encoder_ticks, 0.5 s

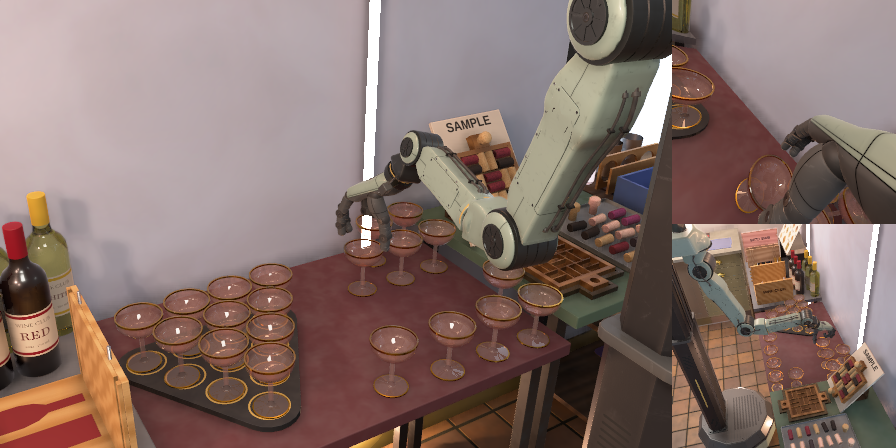R joints 8 16 85 16 -67 -27, 676 -15 880, 0 0 -100, 96 30 0, 95, tips 19 -1 149, 31 113 150, 8 113 150, -13 49 79. Torso joints 748. Base. Camera -546 779 1638, 77 -45 -45, -50 -87 2
2142,2228,3016,2235,1281,1738,95,19,-1,149,31,113,150,8,113,150,-13,49,79,748,0,0,2048

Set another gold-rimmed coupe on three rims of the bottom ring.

2142,2227,2967,2241,1329,1723,91,19,0,149,31,111,150,8,112,150,-13,49,79,748,0,0,2048
